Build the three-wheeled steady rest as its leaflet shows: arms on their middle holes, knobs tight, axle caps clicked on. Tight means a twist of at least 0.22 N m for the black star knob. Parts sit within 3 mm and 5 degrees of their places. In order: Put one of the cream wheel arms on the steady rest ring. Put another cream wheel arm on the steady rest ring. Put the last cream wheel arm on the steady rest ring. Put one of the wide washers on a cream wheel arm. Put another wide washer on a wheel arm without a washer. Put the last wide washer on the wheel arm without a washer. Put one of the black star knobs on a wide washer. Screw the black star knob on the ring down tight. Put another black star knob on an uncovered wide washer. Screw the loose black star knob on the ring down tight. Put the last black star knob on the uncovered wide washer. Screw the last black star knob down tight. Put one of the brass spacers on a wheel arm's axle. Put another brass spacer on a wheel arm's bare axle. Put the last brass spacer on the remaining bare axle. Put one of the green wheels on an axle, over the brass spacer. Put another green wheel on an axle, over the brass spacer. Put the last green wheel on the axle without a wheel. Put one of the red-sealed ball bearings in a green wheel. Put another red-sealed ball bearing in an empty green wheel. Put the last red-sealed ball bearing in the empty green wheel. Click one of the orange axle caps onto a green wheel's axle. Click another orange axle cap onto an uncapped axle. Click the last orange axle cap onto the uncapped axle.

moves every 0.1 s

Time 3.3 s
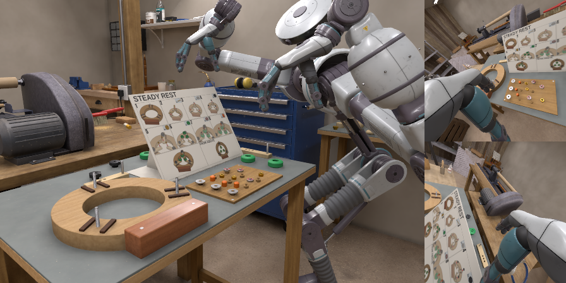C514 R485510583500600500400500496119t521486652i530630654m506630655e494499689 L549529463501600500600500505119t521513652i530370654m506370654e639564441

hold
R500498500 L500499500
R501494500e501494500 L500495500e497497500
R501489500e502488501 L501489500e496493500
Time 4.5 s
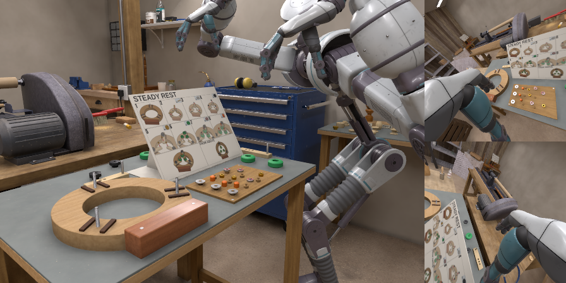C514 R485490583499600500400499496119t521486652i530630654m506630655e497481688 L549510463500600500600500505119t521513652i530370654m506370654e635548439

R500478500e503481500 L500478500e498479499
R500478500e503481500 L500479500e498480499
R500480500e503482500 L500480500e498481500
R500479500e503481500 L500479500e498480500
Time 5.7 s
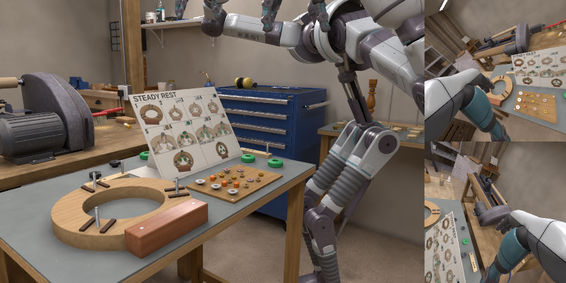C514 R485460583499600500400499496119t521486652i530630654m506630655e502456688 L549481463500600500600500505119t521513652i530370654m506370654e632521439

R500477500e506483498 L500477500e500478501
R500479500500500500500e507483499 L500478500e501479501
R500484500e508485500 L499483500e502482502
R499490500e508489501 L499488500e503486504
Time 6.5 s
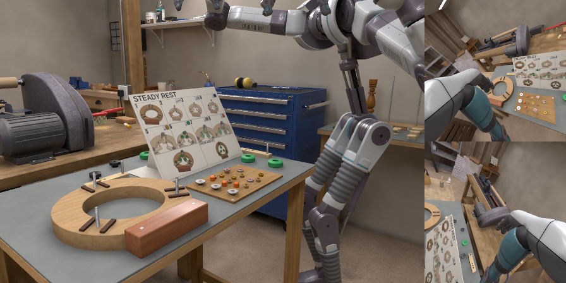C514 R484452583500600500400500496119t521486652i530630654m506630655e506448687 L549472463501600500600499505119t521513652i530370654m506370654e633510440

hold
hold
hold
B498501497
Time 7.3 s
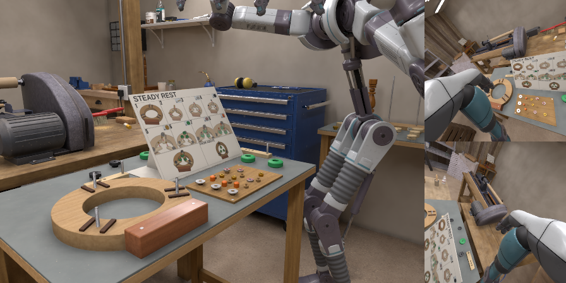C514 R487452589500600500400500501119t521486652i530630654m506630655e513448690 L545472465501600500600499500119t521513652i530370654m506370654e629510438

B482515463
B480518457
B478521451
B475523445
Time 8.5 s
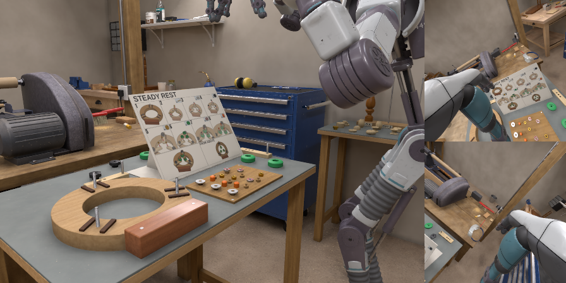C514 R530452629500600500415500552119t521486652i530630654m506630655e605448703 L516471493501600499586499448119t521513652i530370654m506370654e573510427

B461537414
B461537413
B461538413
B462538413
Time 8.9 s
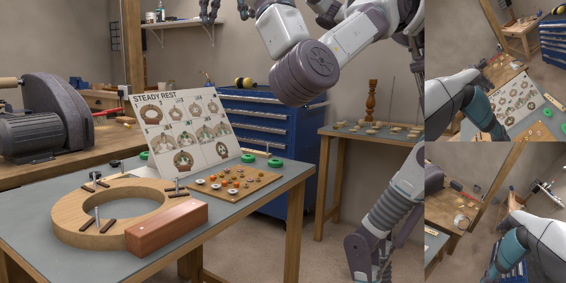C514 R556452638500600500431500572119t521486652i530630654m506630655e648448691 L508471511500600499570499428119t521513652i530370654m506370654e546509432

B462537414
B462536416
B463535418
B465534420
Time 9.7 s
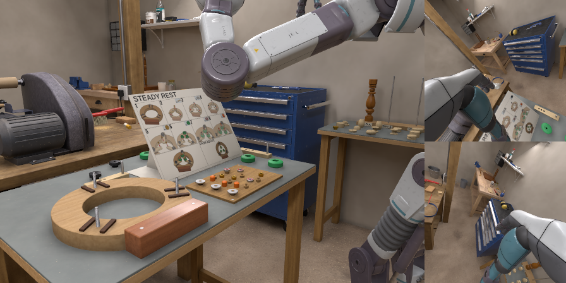C514 R606452638500600500471500596119t521486652i530630654m506630655e712448644 L506471546500600499530499405119t521513652i530370654m506370654e505509459

B473525441
B475522446
B478520452
B481517459
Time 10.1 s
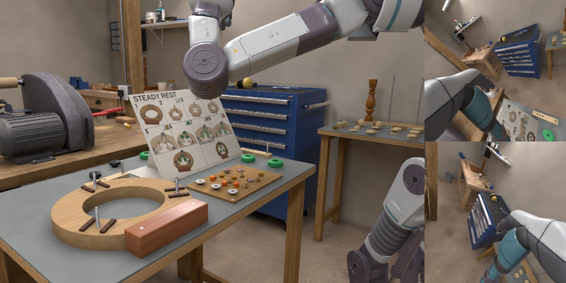C514 R624452632500600501488499599119t521486652i530630654m506630655e728448621 L510471559500600499513499401119t521513652i530370654m506370654e494510472

B484514466
B487511472
B490509478
B493506485
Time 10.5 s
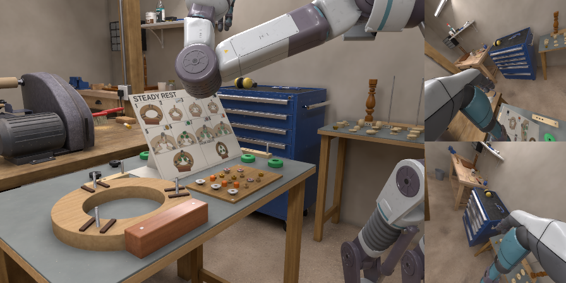C514 R631452629500600501495499600119t521486652i530630654m506630655e735448608 L512471564500600499506499400119t521513652i530370654m506370654e489510480

B496503493
hold
hold
hold
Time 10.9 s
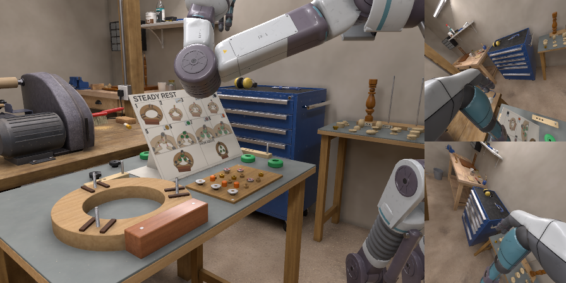C514 R632452628500600500496500600119t521486652i530630654m506630655e736448606 L512471565500600499504499400119t521513652i530370654m506370654e488510481

L500497500e498495497
L500494500e496489494
L500489499e494483491
L500486499e493479490
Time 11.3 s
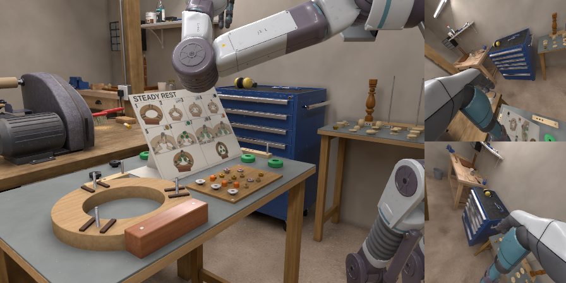C514 R632452628500600500496500600119t521486652i530630654m506630655e736448606 L512468565500600499504499400119t521513652i530370654m506370654e487506479

L500485500e493479492
L500488501e495483496
L500493501e497491498
L500497500
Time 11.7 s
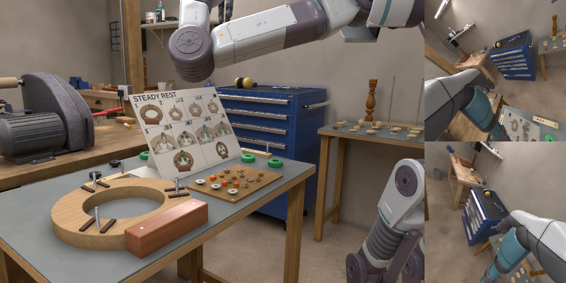C514 R633452628500600500496500600119t521486652i530630654m506630655e736448606 L512464565500600499504499400119t521513652i530370654m506370654e485498476

hold
hold
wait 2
Li502500500m501500500
Li503500500m502500500
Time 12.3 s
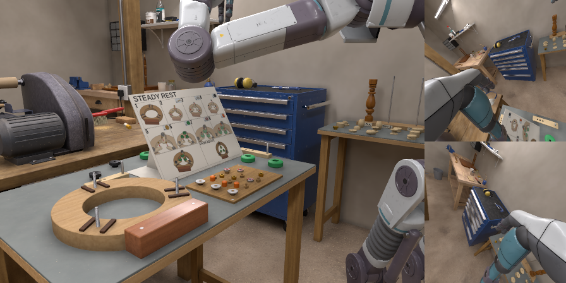C514 R633452628500600500496500600119t521486652i530630654m506630655e736448606 L512464565500600499504499400119t521514652i530371654m506370654e485499476

Li503500500m503500500
hold
hold
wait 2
L500501501500499500500t500499500i500504501m500502500
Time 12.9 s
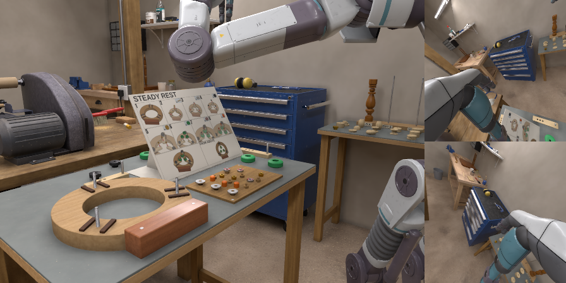C514 R633452628500600500496500600119t521486652i530630654m506630655e736448606 L512464565500600499505499400119t521514652i533371654m509370654e485499476

L500503501500497500500t500495501i500508501m500505500e500498494
L500505502500495500500t500492501i501511501m500508500e500496490
L500506504500494500500t500490501i501511500m500510500e500495491
L500506508500492500500t500490501i500510500m500511500e499494496
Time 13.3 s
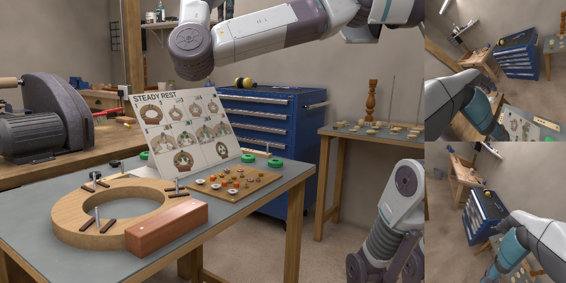C514 R633452628500600500496500600119t521486652i530630654m506630655e736448606 L512466566500600499512499401101t522504653i534384655m509380654e484497473

L501505512500489500500t500489500i500510500m500511500
L501504517500486500500t500489500i500510500m500511500
L500502522500484500500t500489500i500511500m500511500
L500501525500483500500t500490500i500511500m500511500
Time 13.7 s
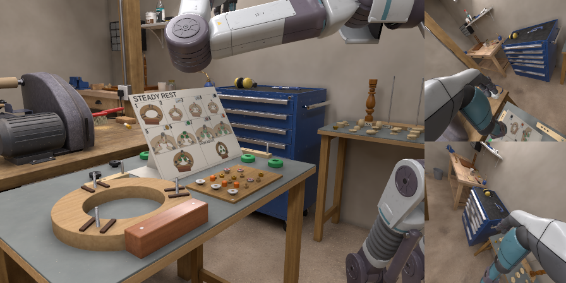C514 R633452628500600500496500600119t521486652i530630654m506630655e736448606 L512468574501600498533498406075t522491653i534397655m509393654e483491475

L500500527500482501500t500489500i500504500m500511500
L499499528501481501500t500491500i500504500m500505500
L499498528501480501500t500497500i500503500m500505500
L498499527501480500500t500498500
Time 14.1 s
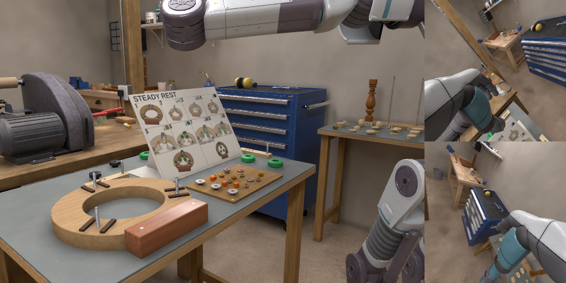C514 R633452628500600500496500600119t521486652i530630654m506630655e736448606 L512467585501600499558499419059t522482653i534403655m509402654e480478480

L497499526500480500500
L496499524500481500500t500490499i500505499m500505499
L496499523501481501500t500498500i500500499m500501500
L495501521501481501500i500499500
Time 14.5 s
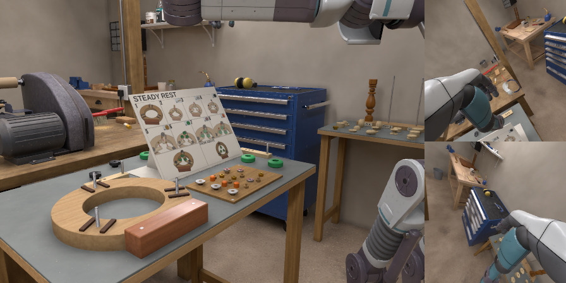C514 R633452628500600500496500600119t521486652i530630654m506630655e736448606 L510467595501600499579499438051t522477653i534406654m509405654e479462487

L494502519500480501500
L493503517500480500500
L493503516500481500500t500501500
L492505514500481501500
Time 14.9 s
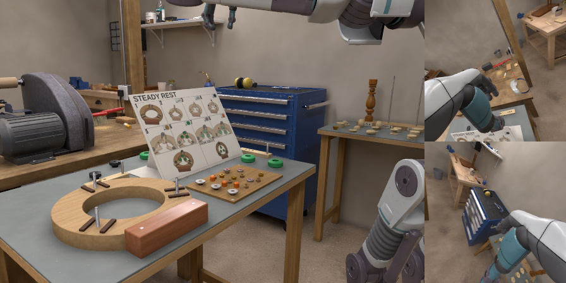C514 R633452628500600500496500600119t521486652i530630654m506630655e736448606 L508468602502600499592498460055t522479653i534404655m509404654e480449495

L491506511500481501500
L491507509500481501500
L490508508500481500500
L489509507500480500500e505481513
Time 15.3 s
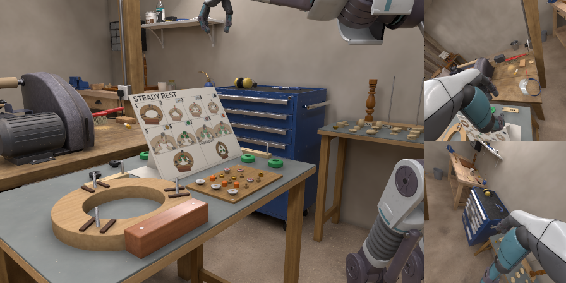C514 R633452628500600500496500600119t521486652i530630654m506630655e736448606 L503472606501600500600499491055t521480653i534404655m509404654e481441502

L488509505500480501500e506476510
L488509504500481501500e507475510
L488510503500481500500e507477509
L487512501500481500500e507481510
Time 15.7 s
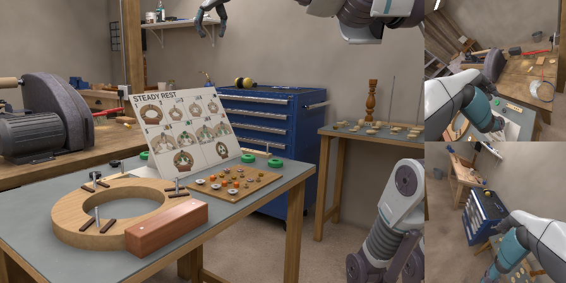C514 R633452628500600500496500600119t521486652i530630654m506630655e736448606 L499475608501600500599499516055t521480653i534404655m509404654e484431506

L487512500500481501500e507483510
L486512500500481501500e507483510
L486513499499480500500e509478510
L486513497499480500500e511474509
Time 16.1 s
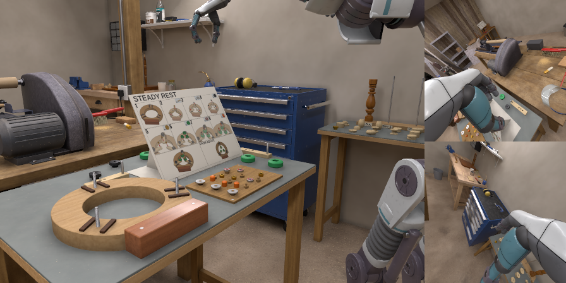C514 R632451628500600501496500600119t521486652i530630654m506630655e736448606 L493481608501600500590499544055t521480653i534404655m509404654e487424510

L485513496500481500500e512474509
L485514496500481500500e512475509
L484514496500481500500e514474511
L484515494500481500500e515475512
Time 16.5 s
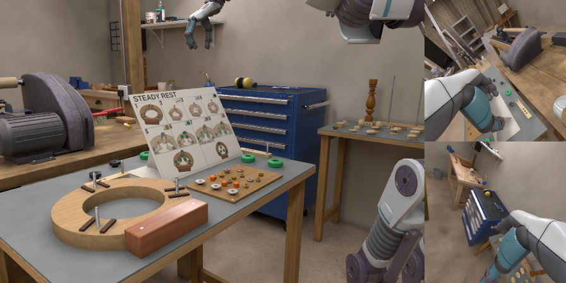C514 R633451628500600501496499600119t521486652i530630654m506630655e736448606 L486487606501600500574499567055t521480653i534404655m509404654e493413514

L483515493500481500500e514479513
L483514493500480500500e515478514
L483515493500480500500e517478517
L483516492499481501500e517482519
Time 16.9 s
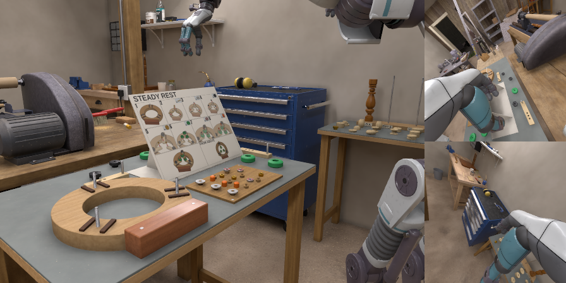C514 R632452628500600500496500600119t521486652i530630654m506630655e736448606 L478495602501600501548499588055t521480653i534404655m509404654e499404519

L483516492499481500500e515487518
L482516492500481500500e510493516
L482517491500481500500e508497516
L481520489500481500500e502505513
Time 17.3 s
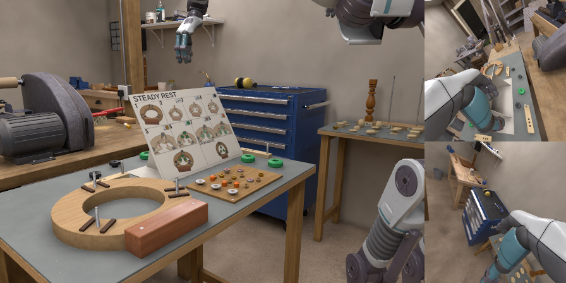C514 R633452628500600500496500600119t521486652i530630654m506630655e736448606 L472501599501600500525500597055t521480653i534404655m509404654e504400526

L481523489500481500500e497512510
L481528489500481500500e498512513
L481533489500481500500e498514515
L482539489500481500500
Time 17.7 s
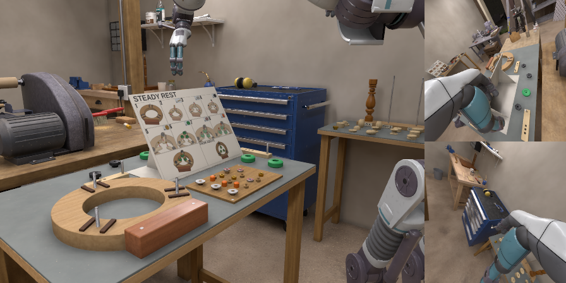C514 R633452628500600501496499600119t521486652i530630654m506630655e736448606 L463514594500600500493500600055t521480653i534404655m509404654e503405532

L484542489500482500500
L489529493500489500500
hold
hold
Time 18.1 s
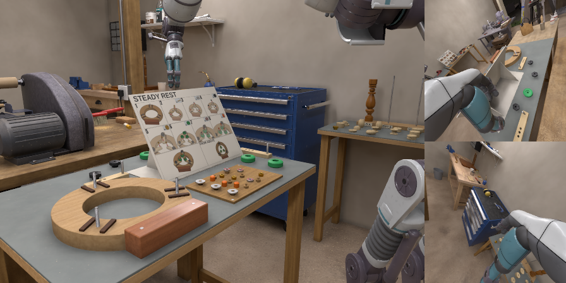C514 R632452628500600500496500600119t521486652i530630654m506630655e736448606 L459524592500600500480500598055t521480653i534404655m509404654e500414534

hold
hold
hold
L499502501
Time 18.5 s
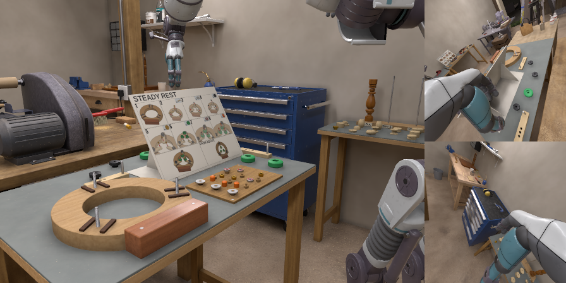C514 R633452628500600500496500600119t521486652i530630654m506630655e736448606 L459524592500600500480500598055t521480653i534404655m509404654e500414534

hold
hold
hold
L495522497500494500500e498512508
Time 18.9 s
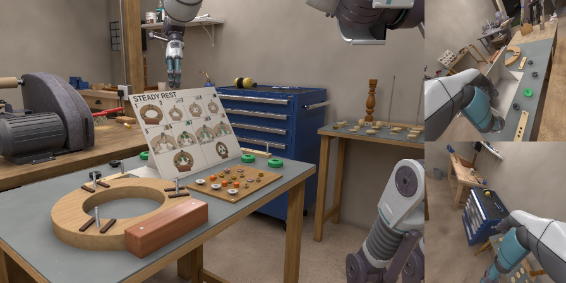C514 R632452628500600500496500600119t521486652i530630654m506630655e736448606 L459524592500600500480500598055t521480653i534404655m509404654e500414534

L490546494500489500500e499523521
L488559493500488500500e500529526
L491558496500490500500e500531523
L494556497500492500500e498534521
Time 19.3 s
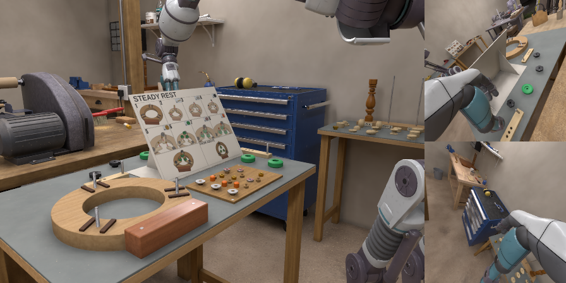C514 R632452628500600500496500600119t521486652i530630654m506630655e736448606 L455549589501600499464501593055t521480653i534404655m509404654e500425544

L496555497501494500500e499537519
L498550498501496501500
L499546498
L499538499501499500500
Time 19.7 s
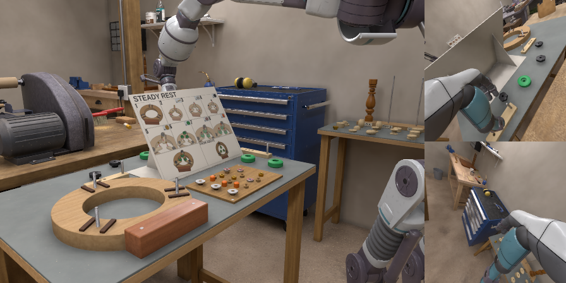C514 R633452628500600501496499600119t521486652i530630654m506630655e736448606 L454567588500600499459501591055t521480653i534404655m509404654e500441551

L499531500
L500521500
L500513500
L500507500
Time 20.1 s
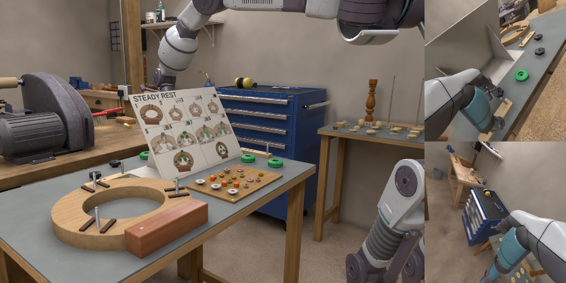C514 R632452628500600500496500600119t521486652i530630654m506630655e736448606 L454578588500600500458500591055t521480653i534404655m509404654e500449553

L500504499
L500502500
hold
hold
hold
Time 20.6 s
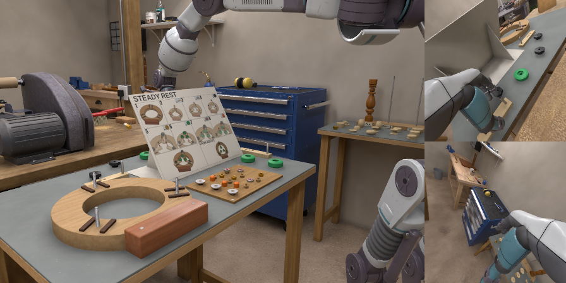C514 R633452628500600500496500600119t521486652i530630654m506630655e736448606 L454578588500600500458500591055t521480653i534404655m509404654e500449553

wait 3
L500500499
hold
L500499500
hold
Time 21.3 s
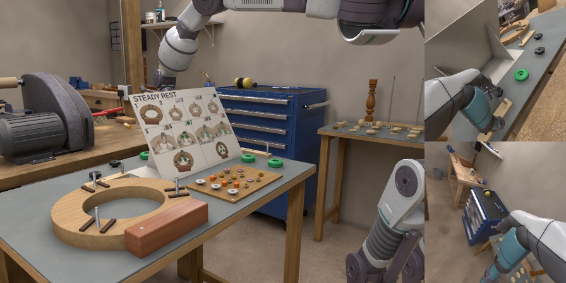C514 R633452628500600500496500600119t521486652i530630654m506630655e736448606 L454578588500600500458500591055t521480653i534404655m509404654e499449553

hold
L500501498
L500503496
L499504495
L499505496
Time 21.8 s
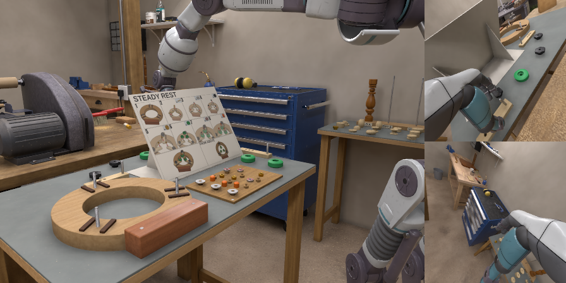C514 R633452628500600500496500600119t521486652i530630654m506630655e736448606 L454579587500600500458500591055t521480653i534404655m509404654e499449553

L499507497
L500509498
L500511499
L500512500
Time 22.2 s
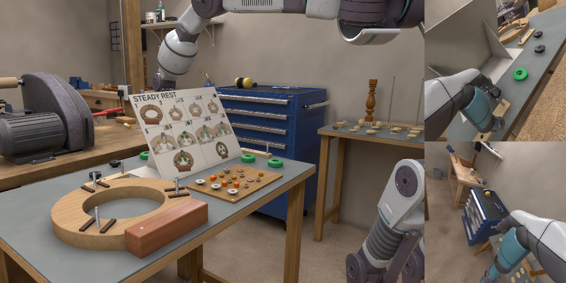C514 R633452628500600500496500600119t521486652i530630654m506630655e736448606 L454582586500600500458500591055t521480653i534404655m509404654e499452553

L500512501
L500512500
L500509500
L500506500
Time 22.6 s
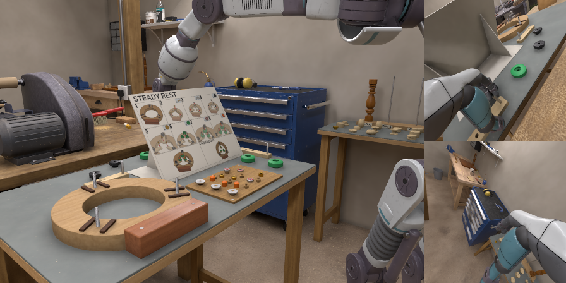C514 R633452628500600500496500600119t521486652i530630654m506630655e736448606 L453587586500600500458500591055t521480653i534404655m509404654e500456554

L500503500
L500503499
Lm501499500
L500501500
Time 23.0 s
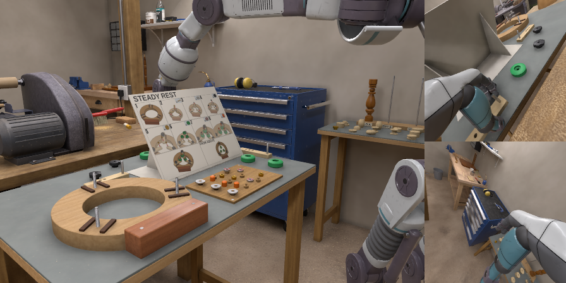C514 R633452628500600500496500600119t521486652i530630654m506630655e736448606 L454588586500600500458500591055t521480653i534404655m509404654e500457555

Lt500498500i500502500m500501500
Lt500495500i500505500m500505500
Li500505500
Lt500495500i500505500m500505500
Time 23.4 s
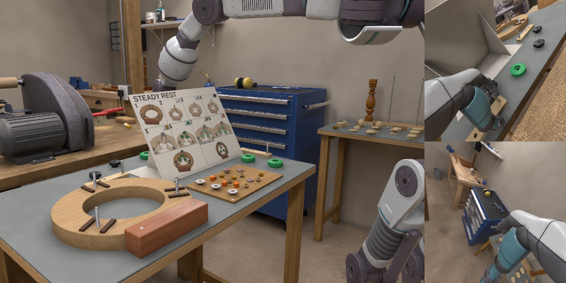C514 R633452628500600500496500600119t521486652i530630654m506630655e736448606 L454589586500600500458500591048t522476653i534408655m509408654e500457555

Lt500496500i500505500m500505500
Lt500496500i500505500m500505500
Lt500496500i500505500m500505500
Lt500499500i500501500m500505500
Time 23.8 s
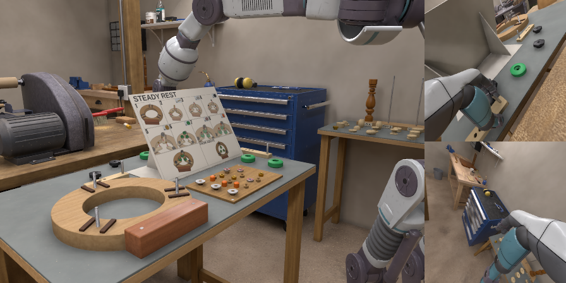C514 R633452628500600500496500600119t521486652i530630654m506630655e736448606 L454589586500600500458500591039t522473654i534413655m509413654e500457555

Lt500501500m500505500
Lm500505500
Lm500505500
Lm500505500
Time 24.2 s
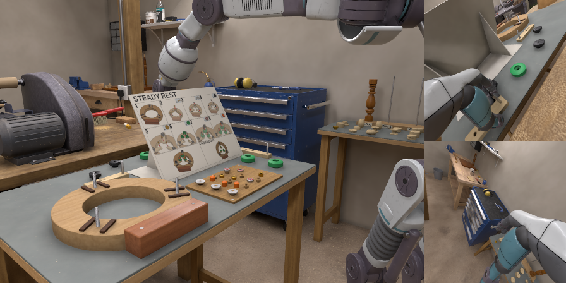C514 R633452628500600500496500600119t521486652i530630654m506630655e736448606 L454589586500600500458500591037t522474654i534413655m509420654e500457555

Lm500505500
Lm500505500
Lm500505500
Lt500494499i500503499m500502499
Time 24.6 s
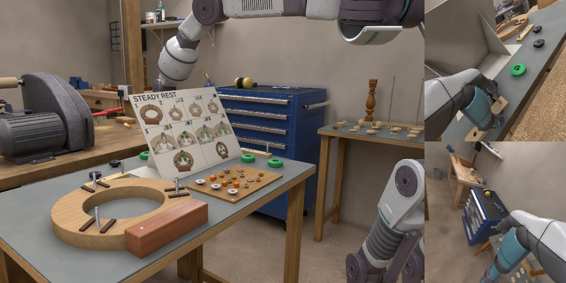C514 R633452628500600500496500600119t521486652i530630654m506630655e736448606 L454589586500600500458500591035t522474654i534413655m509425655e500457555

Lt501485497i499507498m499504497
Lt502476495i499511498m499508496
Lt502475494i499511498m499511495
Lm499512495
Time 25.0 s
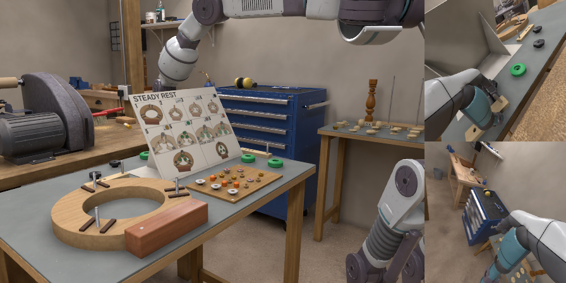C514 R633452628500600500496500600119t521486652i530630654m506630655e736448606 L453589586500600500458500591028t522469653i533417654m509424654e500457555

Li499510498m499514495
hold
Lt501477494
L500500500
L500499500
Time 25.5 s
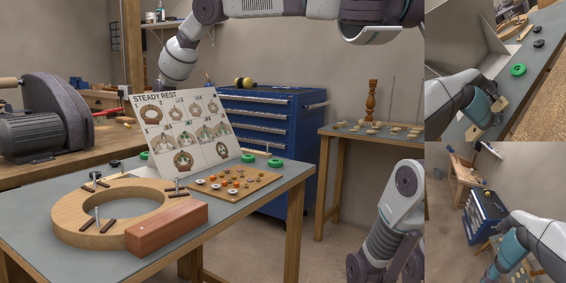C514 R633452628500600500496500600119t521486652i530630654m506630655e736448606 L454588586500600500458500591028t522469653i533418654m508425655e500457555

L500497500
L500494500
L500491500
L500487500
